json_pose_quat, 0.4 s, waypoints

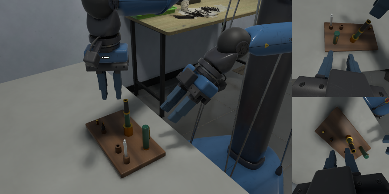R 573 -40 149, 0 0 -100, -81 58 0, 24. L 465 63 100, 65 -23 -72, -28 -96 5, 36. Base. Camera 806 441 473, -48 -69 -54, -81 59 -3
{"right": {"position": [0.573, -0.040, 0.149], "rotation": [0.001, -0.458, 0.889, 0.000], "gripper": 0.024}, "left": {"position": [0.465, 0.063, 0.100], "rotation": [0.077, 0.921, -0.120, 0.363], "gripper": 0.036}, "base": [0.000, 0.000, 0.000]}

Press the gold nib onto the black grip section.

{"right": {"position": [0.599, -0.062, 0.088], "rotation": [0.001, -0.657, 0.754, -0.001]}, "left": {"position": [0.422, 0.140, 0.099], "rotation": [0.015, 0.972, -0.028, 0.233]}}
